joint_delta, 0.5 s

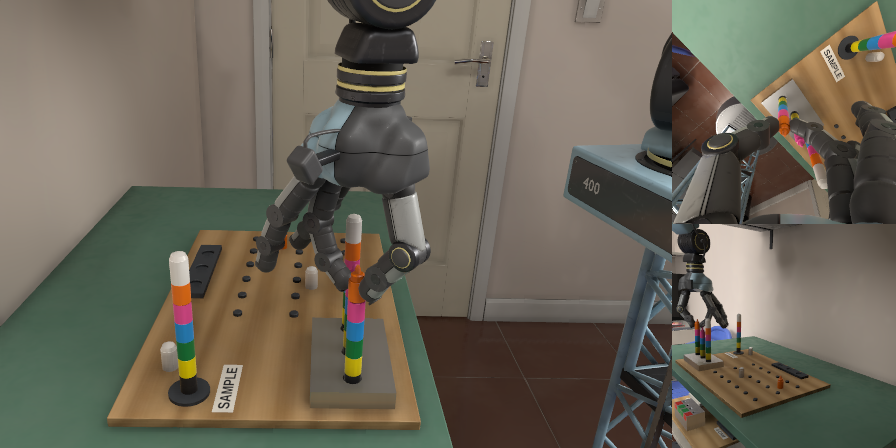R joints -31 19 -20 127 9 35 55, 545 109 157, 1 -2 -100, 64 -77 2, 11, tips 0 -18 174, 30 96 175, 0 16 177, -30 104 173. Torso joints 506. Camera 679 599 425, -20 -90 -39, -98 21 3

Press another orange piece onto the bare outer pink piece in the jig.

R504512505503507487494489t500530484i500498501m500454471r500504497
